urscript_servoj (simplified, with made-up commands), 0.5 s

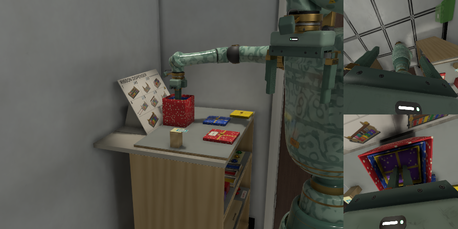R joints 95 70 -93 68 122 -101 62, 494 -565 132, 1 -1 -100, -53 -85 0, 12. L joints 143 72 -104 110 -126 146 -168, 379 379 368, 1 0 -100, 50 -86 0, 110. Torso joints 316. Base. Camera 700 948 502, -11 -95 -28, -99 12 -3
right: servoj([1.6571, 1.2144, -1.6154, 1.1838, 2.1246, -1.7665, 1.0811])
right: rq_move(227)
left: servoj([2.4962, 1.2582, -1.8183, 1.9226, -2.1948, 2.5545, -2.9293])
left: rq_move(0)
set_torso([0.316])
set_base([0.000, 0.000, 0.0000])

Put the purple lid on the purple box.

right: servoj([1.6559, 1.2152, -1.6154, 1.1838, 2.1240, -1.7662, 1.0800])
right: rq_move(193)
set_base([0.000, 0.000, -0.0002])
